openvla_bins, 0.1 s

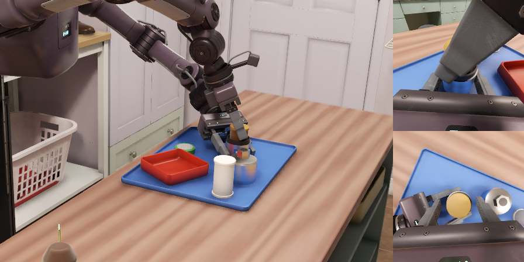R 100 -6 1489, 36 86 35, 8 34 -94, 70. L 98 51 1506, 36 67 -65, -91 10 -41, 58. Base. Camera 591, 5 -94 -34

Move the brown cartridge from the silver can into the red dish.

128 128 128 128 128 128 92 128 128 128 128 128 128 112 128 128 128
